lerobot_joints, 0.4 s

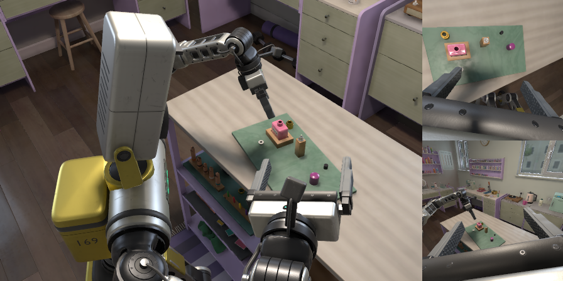R joints 70 47 6 114 -69 83 -8, 342 -201 536, 42 90 -9, 89 -38 25, 110. L joints 63 79 -39 117 -84 90 35, 409 319 234, 33 -23 -91, -9 -97 22, 110. Torso joints 409. Base. Camera 183 -608 1008, 4 72 -69, 99 -13 -8
{"right_j1.pos": 69.7, "right_j2.pos": 47.3, "right_j3.pos": 6.1, "right_j4.pos": 114.0, "right_j5.pos": -68.7, "right_j6.pos": 83.2, "right_j7.pos": -8.4, "right_grip.pos": 100, "left_j1.pos": 63.4, "left_j2.pos": 78.8, "left_j3.pos": -39.4, "left_j4.pos": 117.1, "left_j5.pos": -84.1, "left_j6.pos": 89.9, "left_j7.pos": 34.6, "left_grip.pos": 100, "t1.pos": 409.2, "forward.pos": 0.0, "left.pos": 0.0, "turn_left.pos": 0.0}

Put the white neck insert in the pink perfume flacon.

{"right_j1.pos": 69.7, "right_j2.pos": 47.3, "right_j3.pos": 6.1, "right_j4.pos": 114.0, "right_j5.pos": -68.7, "right_j6.pos": 83.2, "right_j7.pos": -8.5, "right_grip.pos": 100, "left_j1.pos": 58.2, "left_j2.pos": 81.3, "left_j3.pos": -45.2, "left_j4.pos": 125.3, "left_j5.pos": -102.4, "left_j6.pos": 91.4, "left_j7.pos": 58.7, "left_grip.pos": 100, "t1.pos": 409.2, "forward.pos": 0.0, "left.pos": 0.0, "turn_left.pos": 0.0}
